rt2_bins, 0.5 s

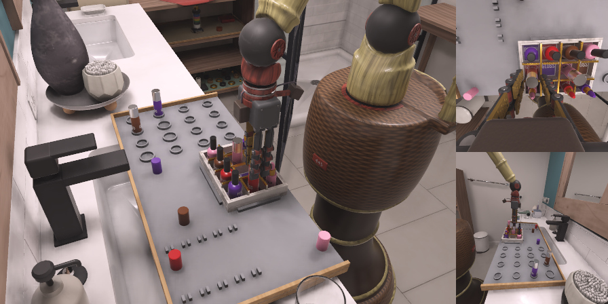R 502 82 115, 0 0 -100, -14 -99 0, 35. Base. Camera 874 585 648, -40 -67 -63, -86 52 0

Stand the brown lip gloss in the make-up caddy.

0 132 116 189 128 128 134 181 128 128 128
